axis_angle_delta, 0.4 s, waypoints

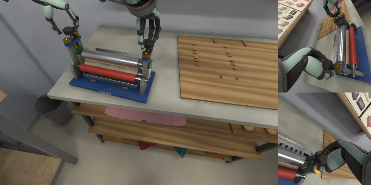R 592 -22 196, -2 2 -100, 81 -59 -3, 35, tips 11 15 105, 18 62 105, 3 63 105. L 668 246 197, 2 4 -100, -49 87 3, 37, tips 12 -16 104, 18 -66 106, 3 -65 106. Base. Head 0 34. Camera 234 2 401, 62 0 -78, 0 -100 0

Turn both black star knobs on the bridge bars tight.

right position: -0.2 0.0 0.0; rotation: 0.01 0.00 1.00 42.4; gripper: 4.2; thumb: 0.0 -0.3 0.0; index: 0.0 0.4 0.0; middle: 0.0 0.3 0.0
left position: 0.0 -0.2 0.0; rotation: 0.00 0.00 1.00 41.9; gripper: 4.0; thumb: 0.0 0.3 0.0; index: 0.0 -0.1 -0.1; middle: 0.0 -0.1 -0.1
base: 0.0 0.0 0.0
